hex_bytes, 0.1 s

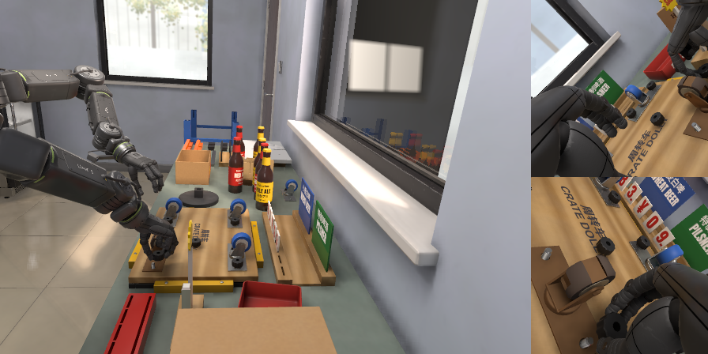R -224 447 727, 0 100 0, 82 0 57, 19, tips 14 23 104, 21 54 105, 6 55 105, -8 36 47, -19 35 42. L -305 365 926, 34 93 -15, -85 37 37, 50, tips 13 -8 105, 20 -71 106, 5 -70 105, -9 -34 56, -18 -33 50. Base. Camera 519, 2 31 95, 100 -6 0

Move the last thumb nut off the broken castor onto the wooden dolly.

7B18C380280580484CF39800800800800800800800800800800800800800800800800800800800800800603800800800800800800800800800800800800800800800800800800
